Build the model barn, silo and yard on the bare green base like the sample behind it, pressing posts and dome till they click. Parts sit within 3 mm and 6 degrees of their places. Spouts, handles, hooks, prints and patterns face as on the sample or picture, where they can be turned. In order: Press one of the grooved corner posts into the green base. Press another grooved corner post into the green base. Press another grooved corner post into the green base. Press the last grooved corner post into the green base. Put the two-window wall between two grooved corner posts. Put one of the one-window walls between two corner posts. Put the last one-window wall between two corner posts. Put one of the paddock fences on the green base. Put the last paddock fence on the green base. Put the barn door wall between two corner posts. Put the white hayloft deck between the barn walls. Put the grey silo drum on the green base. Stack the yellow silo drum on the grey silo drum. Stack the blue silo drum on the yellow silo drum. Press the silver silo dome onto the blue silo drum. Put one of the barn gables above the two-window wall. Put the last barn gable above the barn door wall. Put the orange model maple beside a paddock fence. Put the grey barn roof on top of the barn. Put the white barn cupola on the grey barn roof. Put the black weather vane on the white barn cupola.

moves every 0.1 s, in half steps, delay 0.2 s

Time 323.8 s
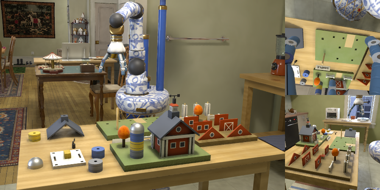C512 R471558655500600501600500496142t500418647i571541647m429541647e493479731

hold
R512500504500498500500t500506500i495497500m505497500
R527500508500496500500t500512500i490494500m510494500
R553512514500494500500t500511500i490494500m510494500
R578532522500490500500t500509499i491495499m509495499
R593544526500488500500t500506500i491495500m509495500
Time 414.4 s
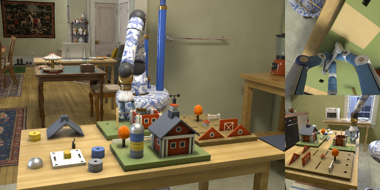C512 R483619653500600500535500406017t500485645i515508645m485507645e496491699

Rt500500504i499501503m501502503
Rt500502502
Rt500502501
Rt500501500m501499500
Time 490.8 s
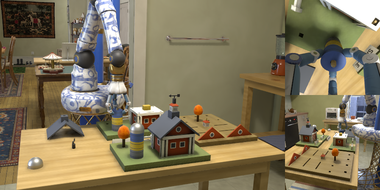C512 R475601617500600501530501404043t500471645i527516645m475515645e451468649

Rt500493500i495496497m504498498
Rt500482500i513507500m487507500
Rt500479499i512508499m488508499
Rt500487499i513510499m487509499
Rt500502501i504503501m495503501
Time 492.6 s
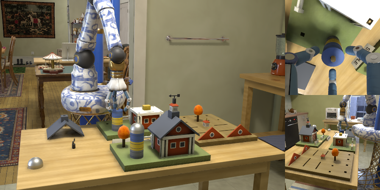C512 R475597616501600500530500404064t500460647i535520647m465520647e447466652

R438498414
R434514409500500502500
R434522409
R436526412e505530436
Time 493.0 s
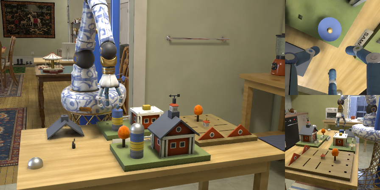C512 R465592603501600501530500404064t500460647i535520647m465520647e443466649

R436526412
R436526412
R436526412
R436526412
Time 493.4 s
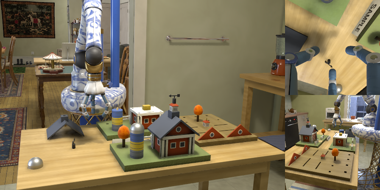C512 R451597584501600501530501404064t500461647i535520647m465520647e443472635

R438526414
R438526412
R438528412
R436528412
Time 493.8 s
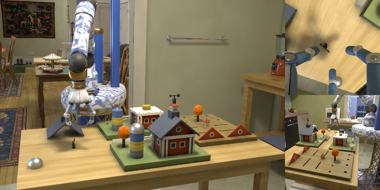C512 R438602566501600501530501404064t500460647i535520647m465520647e439481621

R436526412
R438526412
R438526412498500502500
R440526414
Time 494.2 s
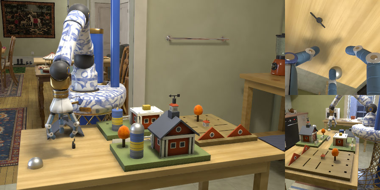C512 R425608548501600501530501404064t500461647i535520647m465520647e432493608

R444526417
R455528435
R470526457
R489516480
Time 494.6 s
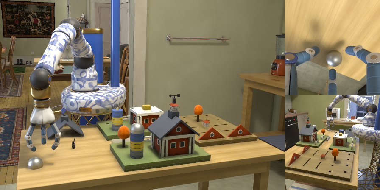C512 R412613530501600501530501404064t500461647i535520647m465520647e424509598

R497506493
R502500498
hold
hold
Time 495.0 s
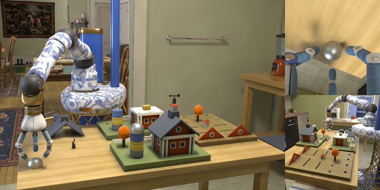C512 R407617524500600501529501404064t500461647i535520647m465520647e421517594

hold
R498516500
R496530497
R498540498
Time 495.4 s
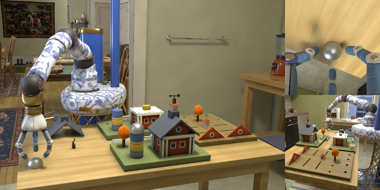C512 R408617524500600500529500404064t500461647i535520647m465520647e422517595

R500538500
R500526502
hold
hold
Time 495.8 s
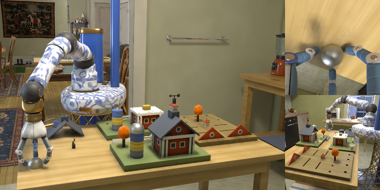C512 R407624524500600501529500404064t500461647i535520647m465520647e421521593

R500498500
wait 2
Rt500505500i496497500m504498500
hold
Rt500505500i495498500m504498500
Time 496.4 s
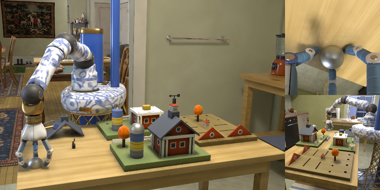C512 R407625524500600500529500404063t500461647i534520647m466520647e421522593

R500500500t500505500i495498500m504497500
Rt500505500i495498500m504497500
Rt500505500i496497500m504498500
Rt500507498i492495497m508495497
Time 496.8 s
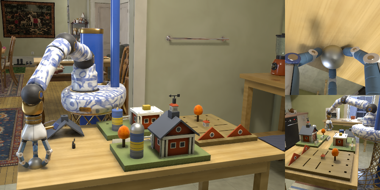C512 R407625524500600500529500404051t500467647i529517647m470517647e421522593

Rt500520492i475485488m525486488
Rt500531484i462478475m538478476
Rt500534481i460476471m540477472
Rt500533482m540477473
Rt500532483
